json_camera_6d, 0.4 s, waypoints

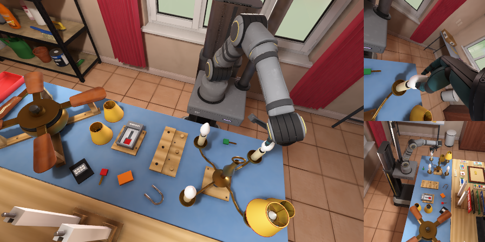R 305 70 570, -7 55 83, 86 -39 33, 11, tips 12 23 104, 13 55 104, 6 38 53. Base. Camera 1511, 6 -55 -83
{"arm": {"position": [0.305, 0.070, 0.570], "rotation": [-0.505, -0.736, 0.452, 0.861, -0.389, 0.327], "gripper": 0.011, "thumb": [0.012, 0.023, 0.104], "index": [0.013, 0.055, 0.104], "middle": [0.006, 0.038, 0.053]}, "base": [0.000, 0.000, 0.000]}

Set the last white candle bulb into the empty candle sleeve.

{"arm": {"position": [0.307, 0.070, 0.572], "rotation": [0.457, -0.727, 0.512, 0.887, 0.413, -0.206], "gripper": 0.000, "thumb": [0.014, 0.034, 0.101], "index": [0.015, 0.047, 0.102], "middle": [0.006, 0.038, 0.052]}, "base": [0.000, 0.000, 0.000]}
